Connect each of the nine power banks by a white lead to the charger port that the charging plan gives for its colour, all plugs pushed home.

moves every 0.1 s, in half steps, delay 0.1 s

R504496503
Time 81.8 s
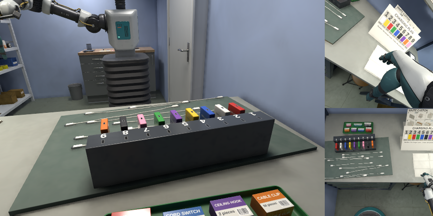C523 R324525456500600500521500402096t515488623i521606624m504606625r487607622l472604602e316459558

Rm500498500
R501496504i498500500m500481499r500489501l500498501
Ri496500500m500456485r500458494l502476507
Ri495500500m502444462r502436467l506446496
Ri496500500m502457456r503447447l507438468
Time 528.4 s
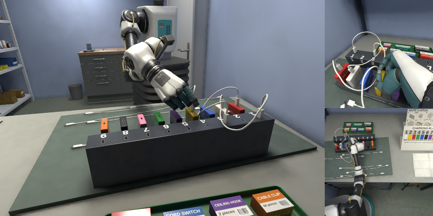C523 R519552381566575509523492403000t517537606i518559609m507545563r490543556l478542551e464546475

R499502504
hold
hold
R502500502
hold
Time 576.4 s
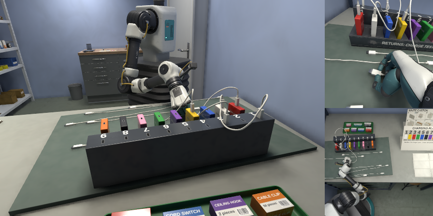C523 R527582424547588495493498400004t518533606i519559609m506545563r490542556l478542551e450569502

R502496502
hold
hold
hold
Rt500509495i502489493m500500501r500501500
Rt501517490i504483488r500500501l501500501
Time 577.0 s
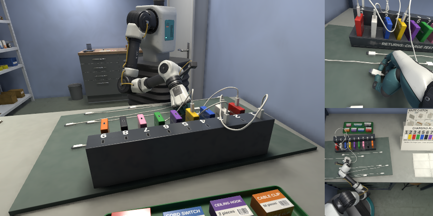C523 R527581424547588495493498400004t518533607i518559609m506545563r490542556l478542551e450570502

Rt502523485i505478483
Ri505477483
Rt502524485i506476483r500501499
Rm500500499l500500499
Rt502524484
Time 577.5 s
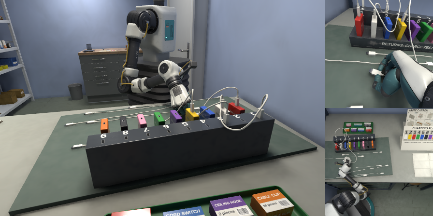C523 R527581424547588495493498400004t518533607i518559609m506545563r490543557l479542552e450570502

R502502502
R502510502
R500516502
R500514502
Rt501514493i503487492
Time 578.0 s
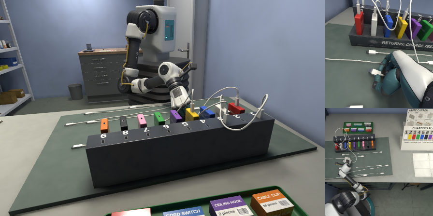C523 R527584424547588495493498400004t519533607i518559609m506545563r490543556l478542551e450570503

R502502502t500499500i500499500
Rt500497500i499502500
Rt500495502i497505500
Rt500495500i499505499
Ri499504500
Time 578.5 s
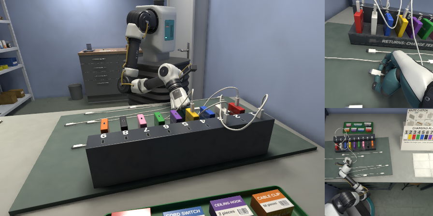C523 R527585424547588495493498400008t519530607i518561609m506545563r490543556l478542551e450570503

Rt499496500
hold
Rt499497501
hold
Ri500501501
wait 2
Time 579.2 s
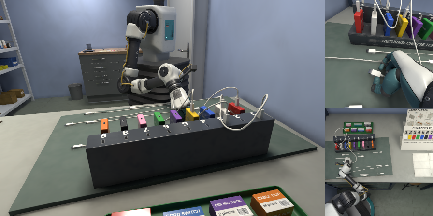C523 R527585424547588495493498400013t519526607i518564609m506545563r490543556l478542551e450570503

R502498502i499502501
R502496502
hold
hold
Rt500501500
Rt499504499i500500499m500498512r500497510l501497509
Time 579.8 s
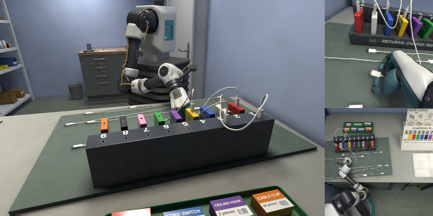C523 R527584424547588495493498400015t518525608i517565609m506545563r490543556l478542551e450570503

Rt499504498i501497498m500498511l501497508
Rt499504499i500499499m500500507r500499506l500498505
Rm500500502r500500502l500500502
Rt500501500i500501500m500501502r500500501l500500501
Rm500500502
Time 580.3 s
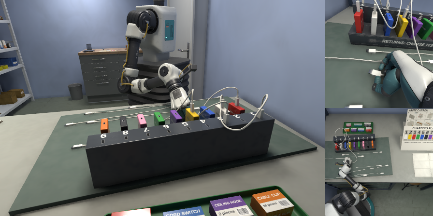C523 R527585424547588495493498400009t517530606i518564608m506543572r490540565l478539558e450570503

hold
hold
R502498500
hold
hold
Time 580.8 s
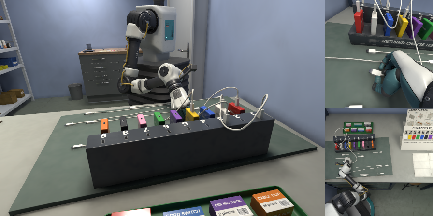C523 R527585424547588495493498400009t517530606i518564608m506543574r490540566l479539559e450570503

hold
hold
hold
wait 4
Rt500505500i500495500
hold
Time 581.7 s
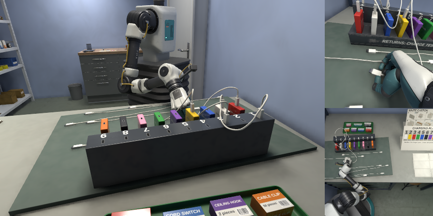C523 R527585424547588495493498400008t517530606i518564608m506543574r490540566l479539559e450570503

Ri500495500
Rt500498500i500499499
Rt501501499i501496498m500500499r500500499
Rt501504497i501494496m500500497r500500497l501500498
Rt501507496i501493496
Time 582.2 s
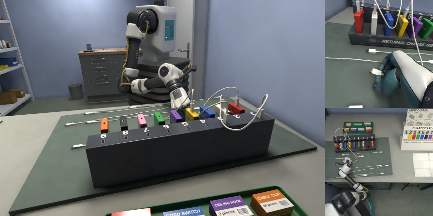C523 R527585424547588495493498400004t518532606i518560608m506543573r490540565l479539559e450570503

R502498502i501494497m500500497r500500497l501501497
Rt500507497i501492497m500500497r500500497
Rm500500497l501500497
Rt500507497m500500497r500500497l500500498
Rm500500497l500500498
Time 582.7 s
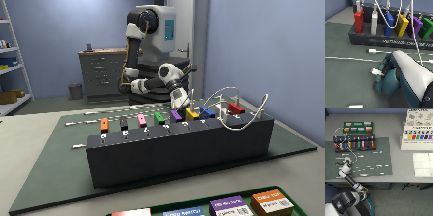C523 R527585424547588495493498400004t518533606i518560608m506543568r490540561l479539555e450570504

Rm500500497r500501497l500500498
hold
Rm500501497r500501498l500501498
hold
R500494502
R500488502m500501499r500501499l500501499
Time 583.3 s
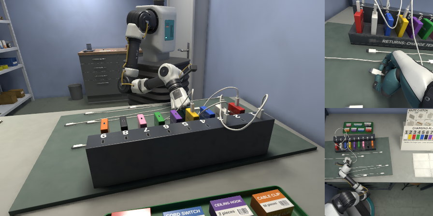C523 R527585424547588495493498400004t518533606i518560608m506544563r490541557l479540552e450570503

R502484502
R502480500
Rr499501499
hold
hold
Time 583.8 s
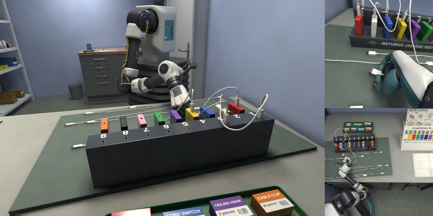C523 R527582424547588495493498400004t518533606i518560608m506545563r490542556l478541551e450570502

Rt501510495i502490494m500500501r500501500
Rt502517491i504484490r500500501l500500501
Rt503523486i505479485
R502496502i505478484
Rt502524485i505477484r500501499l500500499
Rm500500499
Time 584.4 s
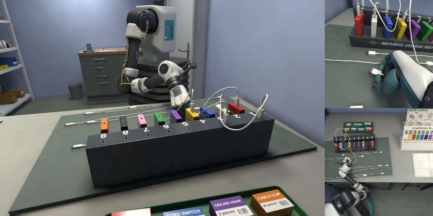C523 R527582424547588495493498400004t518533607i518560608m506545564r490542557l478541552e450570502

hold
R500486502
R496464501500500502500
R481446494498496512500
R456440486497490526500
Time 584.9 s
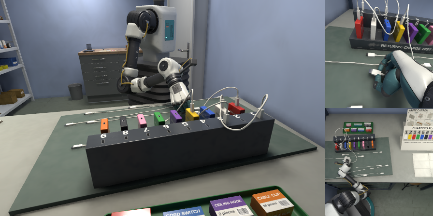C523 R525576424544589495493498400004t517533607i519560609m506545563r490543556l478541551e449568498

R441442481495488536500
R440446483495488538500
R449454488496490534500
R462464495497492526500
R478478498497494518500
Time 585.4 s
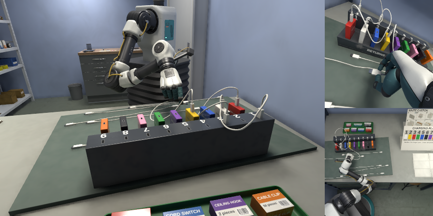C523 R510565420518598495504494400004t517533607i519560609m506545563r490543556l478541551e437557481

R492488500
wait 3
R502498502
B500500501
B500500509
B500500523
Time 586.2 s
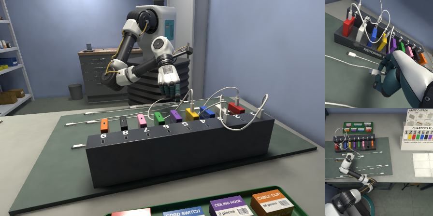C523 R509564420515599494506493400004t517533607i519560609m506545563r490543556l478541551e437555479

B500500538
B501501552
B501501562
B501500567
Rt504524484i505477482 B501500568
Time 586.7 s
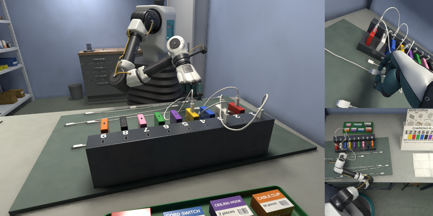C523 R535564425516599497524493403004t517533607i519560609m506545563r490543556l478541551e455555470

B501501565
B501501559
B500500549
B500500535
B500500519
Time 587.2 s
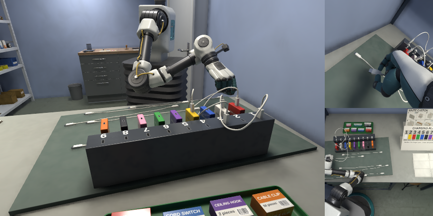C523 R564564438516599500544493411004t518533607i518559609m506545563r490543556l478541551e474555464

hold
hold
hold
hold
hold
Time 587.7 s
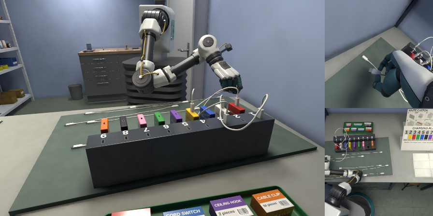C523 R566564439516599501546493411004t518533607i518559609m506545563r490543556l478541551e475555464

R507494483502496509500
R511486461507492520500
R512470437509488528500
R506454422512486533500
R495432418516486532500
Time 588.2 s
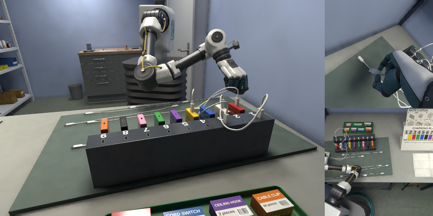C523 R567559427498600507553507415004t518533607i518559609m506545563r490543556l478541551e481543451

R484416422520488526500
R472406432521490520500
R466402441520492514500
R461400446517494509500
R459404446511496506500
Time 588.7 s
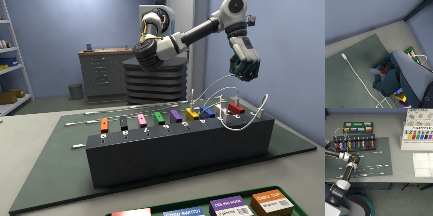C523 R559537410481595523556530423004t518533607i518559609m506545563r490543556l478541551e483518437

R459420435493504505500
R464438422473510505500
R466454418458516506500
R470462423451520509500
R466462431449522511500
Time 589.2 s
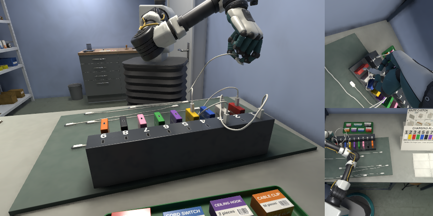C523 R550522390477597504547515413004t518533607i518559609m506545563r490543556l478541551e485513435

R465466435451522513500
R463484424456522516500
R468514419468522518500
R481556425484516519500
R495586440496508520500
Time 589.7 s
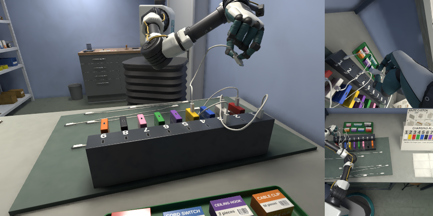C523 R541522370462591481530493405004t518533607i518559609m506545563r490543556l478541551e495523439

R501592462501502516500
R502580480502500511500
R501566492
R501554496500500502500
R500540498
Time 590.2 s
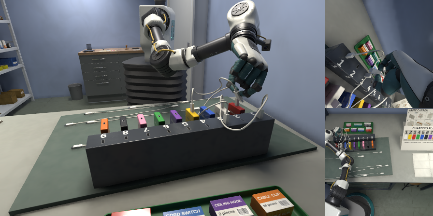C523 R541542364455588483530497405004t518533607i518559609m506545563r490543556l478541551e499530443

R500528500
R500512502
hold
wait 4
R497494504
hold
